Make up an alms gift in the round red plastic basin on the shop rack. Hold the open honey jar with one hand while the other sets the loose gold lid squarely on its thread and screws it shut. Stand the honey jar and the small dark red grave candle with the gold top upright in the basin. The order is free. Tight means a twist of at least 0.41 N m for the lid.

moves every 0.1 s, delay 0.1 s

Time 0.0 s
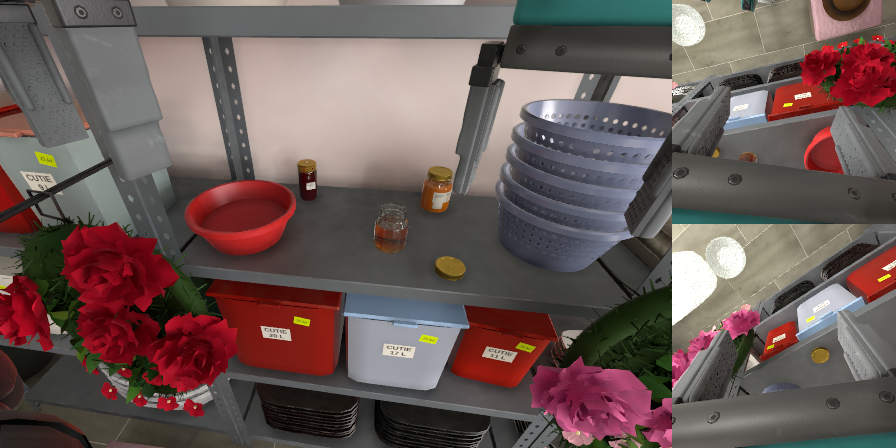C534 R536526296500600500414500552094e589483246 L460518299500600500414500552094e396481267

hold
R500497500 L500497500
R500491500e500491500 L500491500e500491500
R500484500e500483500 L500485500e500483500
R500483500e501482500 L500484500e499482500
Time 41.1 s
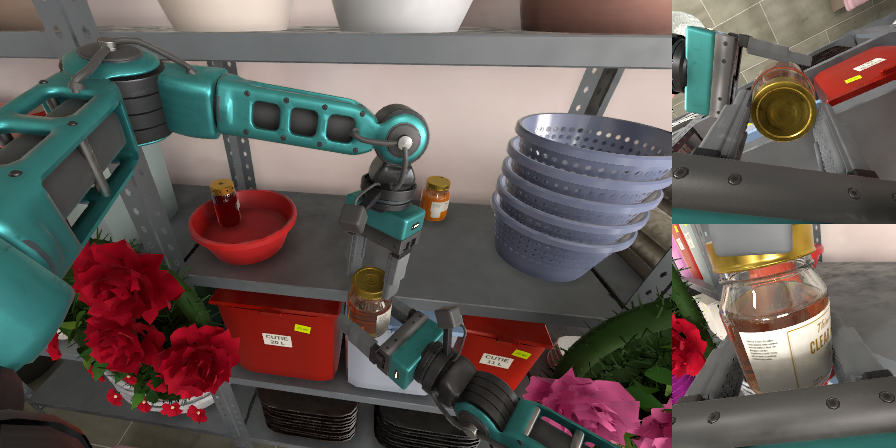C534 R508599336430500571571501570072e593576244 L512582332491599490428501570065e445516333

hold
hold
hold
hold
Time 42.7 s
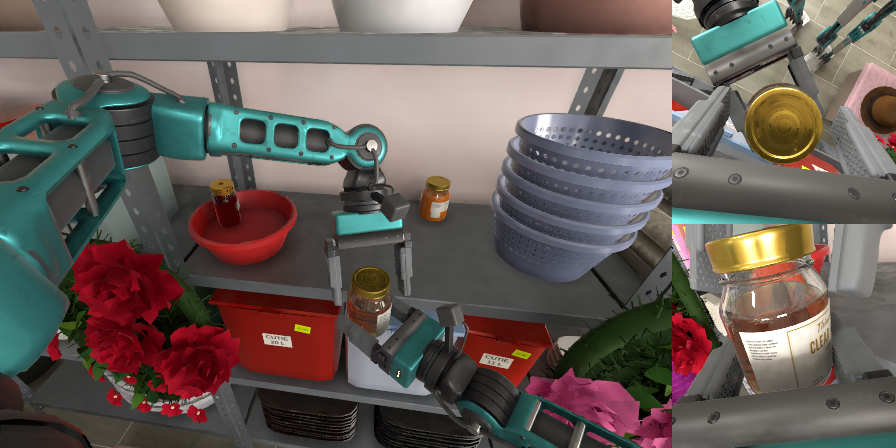C534 R508599336429501570570500571072e593575244 L513588329515586452404501471094e435525333

L503511499489484496500
L502507499494490497500
L501504499497495499460
L500501499499499500460
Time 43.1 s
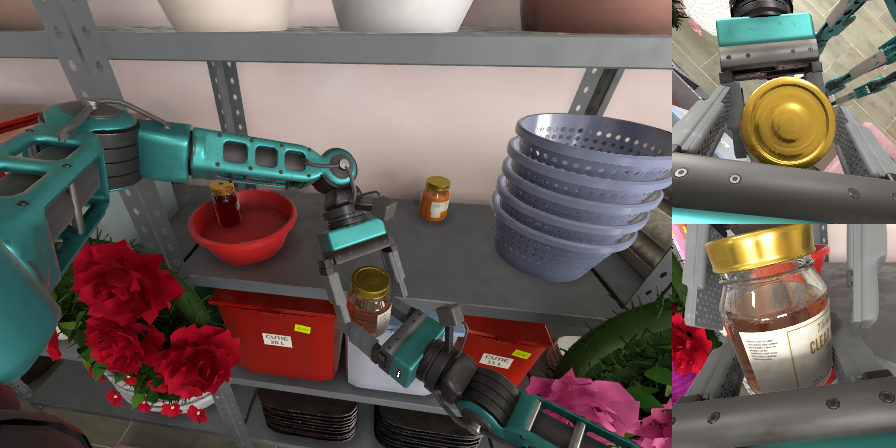C534 R508599336429501570570500571072e593575245 L514592329531578446413500451094e431530332

L500500500500500500460
hold
L500500500500500500460
L500500499500500500460
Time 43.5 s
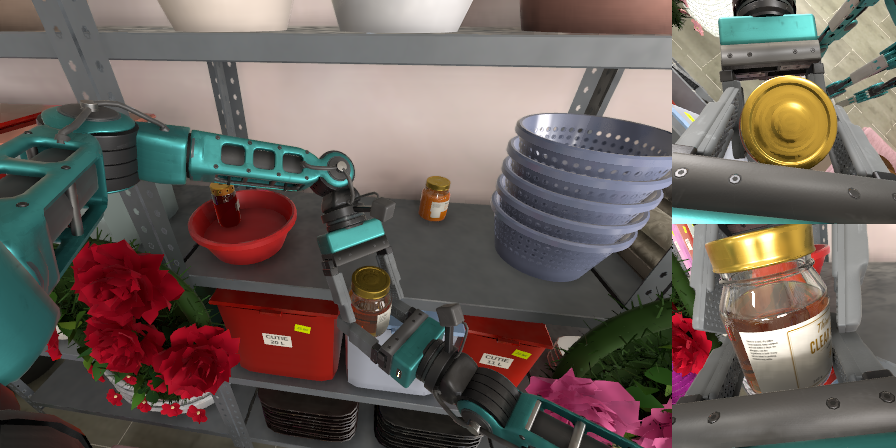C534 R508599336429501570570500571072e593575245 L514592329531578445413500450075e431530332

L500500499500500500490
L500500499500500500490
L500500500500500500490
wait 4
R500499500500500500522
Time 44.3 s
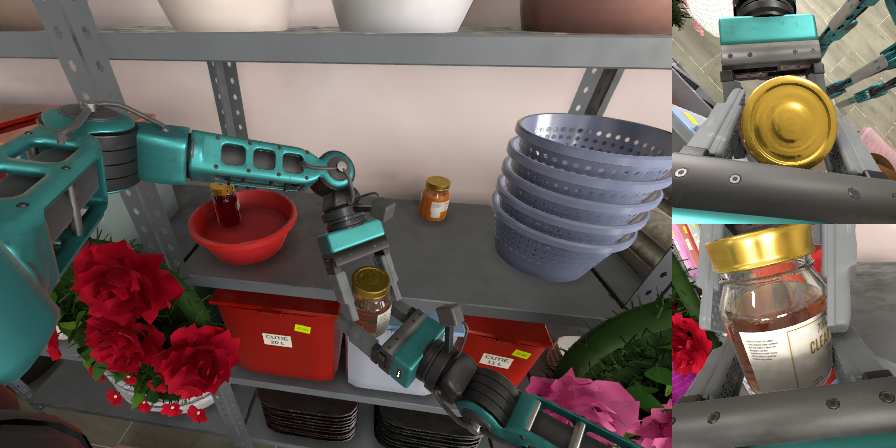C534 R508599336429501570570500571072e593575245 L514593329531578445413500450069e431530332

hold
hold
hold
hold
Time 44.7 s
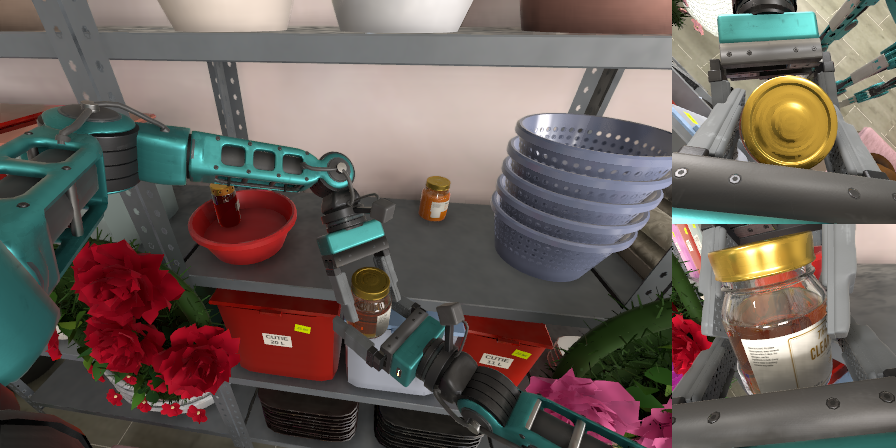C534 R508599336429501570570500571094e593575245 L514593329531578445413500450069e431530332

R500501499 L500498500
R502501498
R505500495
R510500489 L499497502500498500500
R517500483 L497494504500495500500
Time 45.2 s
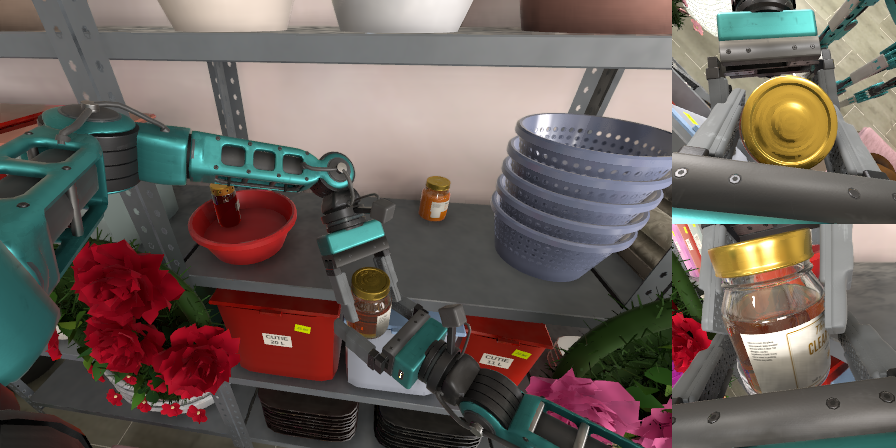C534 R509599335429501570570500571094e594575244 L514593328531578445413500450069e431530332

R523500477 L493490509500489500500
R527499473 L489485516500481499500
R527499473 L484479523500474499500
R524499475e519492476 L481476527500469500500
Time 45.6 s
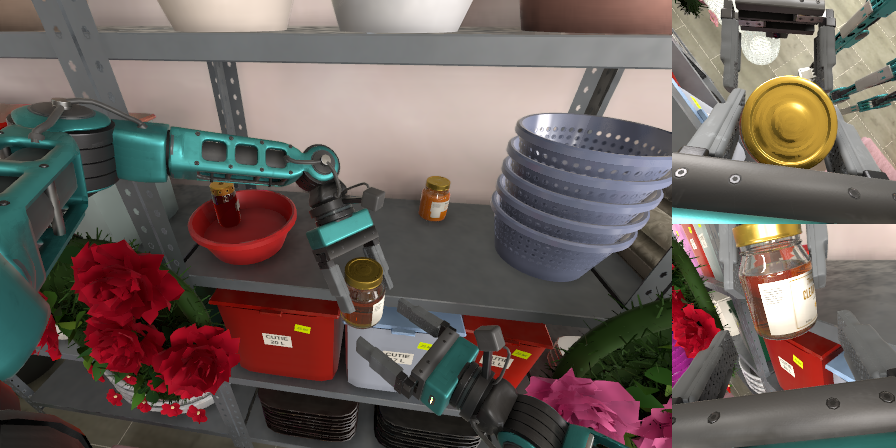C534 R519599326429501570570500571094e603573235 L511589333540578451423500436069e424529330

R518500481 L480475529500467500500
R512500488 L480476530500467500500
R507500494 L482479533500467500500
L486483536500466500500e482494485
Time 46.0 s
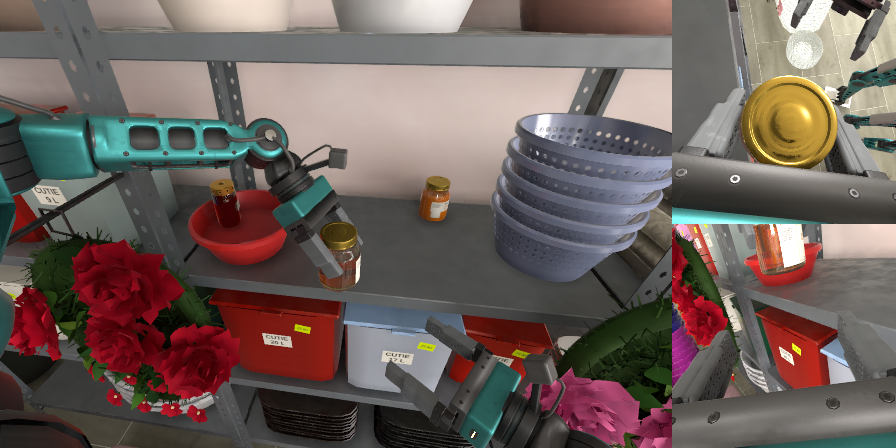C534 R528599317429501570570500571094e610569226 L502578347560578480468500405069e406526319

R500500499 L491488539500466500500
L496493543500466500500
L498497546500466500500
L499498547500466500500
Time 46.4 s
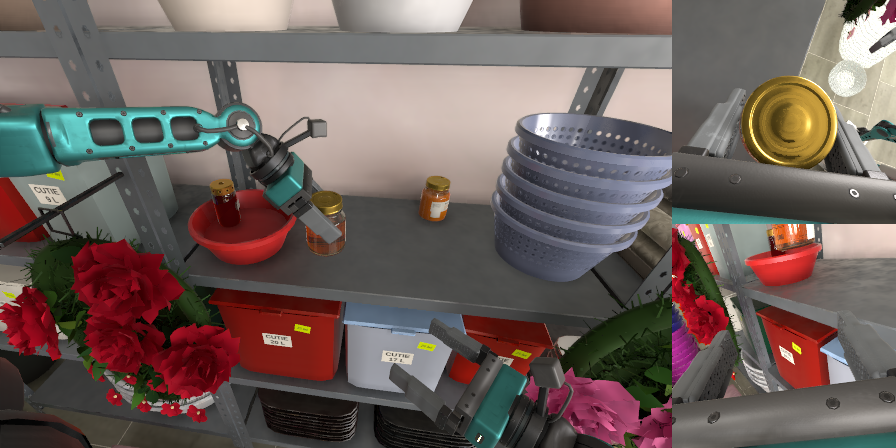C534 R528598317429501570570500571094e610569226 L498574365562578512519500402069e404524317

L499499546500466500500
L498499545500466500500
L494499542500466500500
L487498536500466500500e518489510
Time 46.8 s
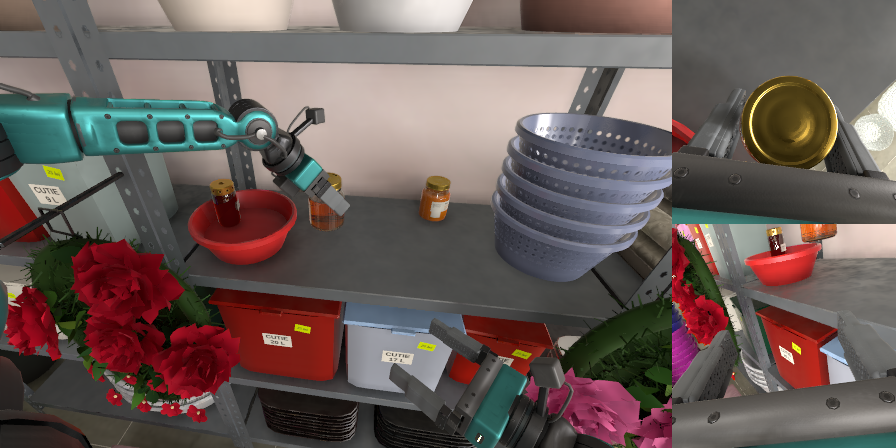C534 R528598317429501570570500571094e610569226 L497574385548578541565500424069e411521322

L478498526500465500500
L468498516500465501500
L459499508500466501500
L454499504501466500500
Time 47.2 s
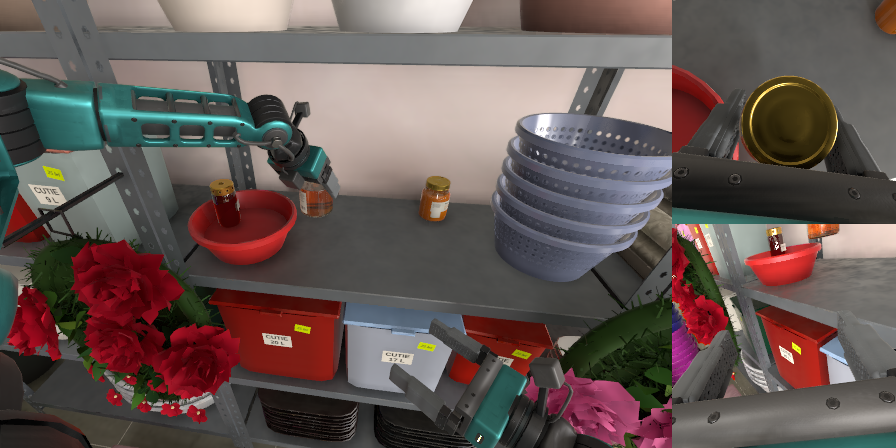C534 R528599317429501570570500571094e610569226 L488574395525578557592500461069e414519323

L453499501501466500500
L453499499500466500500e496498497
L455499499500467500500
L460499499500471500500
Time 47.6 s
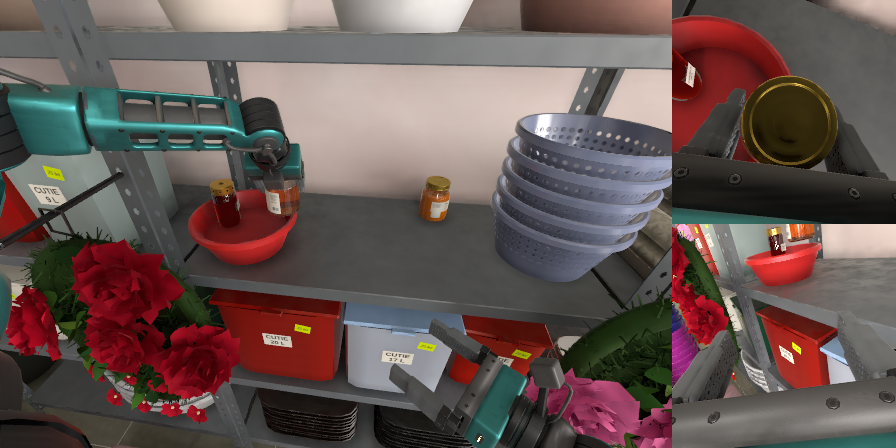C534 R528599317429501570570500571094e610569226 L466574396490578562599500517069e411519321

L469499498499477500500
L480499498499485501500
L490499498500492501500
L496499499
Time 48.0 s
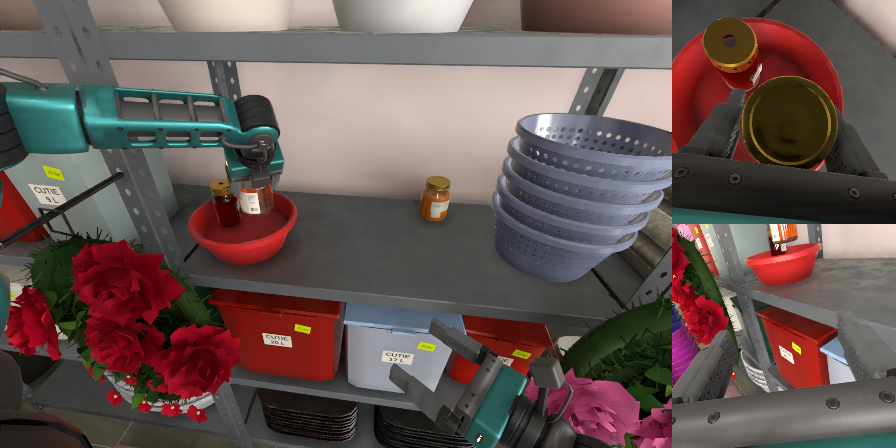C534 R528599317429501570570500571094e610569226 L454574395471578556589500545069e411519321

hold
L500498499500500500500
hold
L501502500
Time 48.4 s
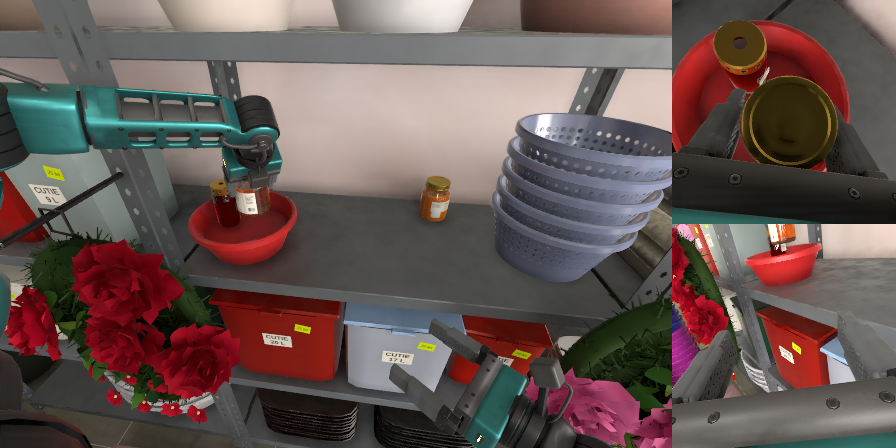C534 R528599317429501570570500571094e610569226 L453574395471578556589500546069e411519321

L501510500
L500519499
L500525499
L500526500
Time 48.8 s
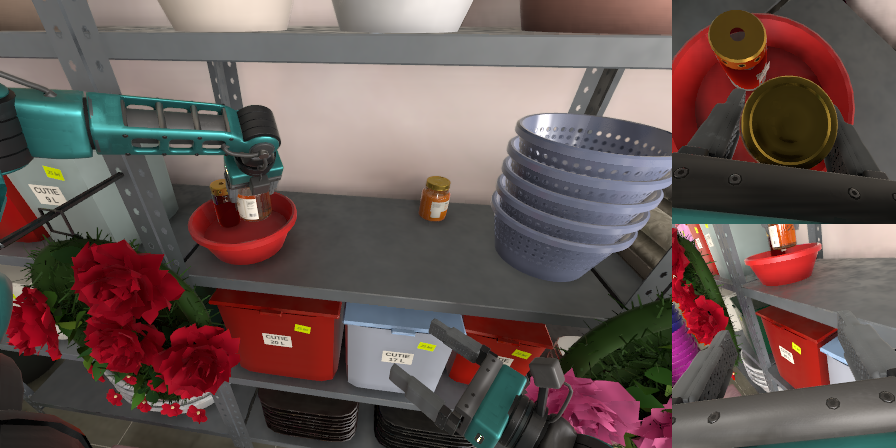C534 R528599317429501570570500571094e610569226 L453580395471578556589500546069e411521322

L500521500
L500514499
L501508499
L500505499500500500525
